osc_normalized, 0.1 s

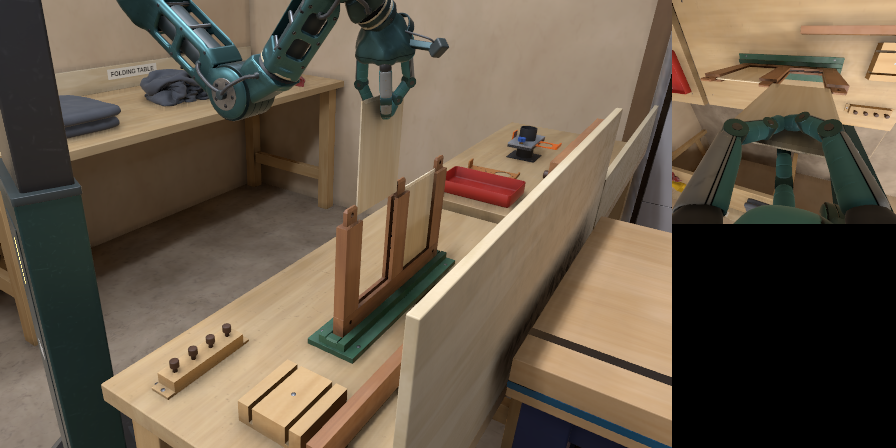R 368 -414 1200, 21 12 -97, -97 16 -19, 0, tips 0 -6 149, 6 3 149, -11 7 153. Base. Camera -242 -1106 1422, 54 73 -43, 81 -58 3

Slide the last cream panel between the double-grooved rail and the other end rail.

[0.000, 0.000, -0.031, 0.000, 0.000, 0.000, 0.59, 0.000, 0.000, 0.000, 0.000, 0.000, 0.000, 0.000, 0.000, 0.000, 0.000, 0.000, 0.000]
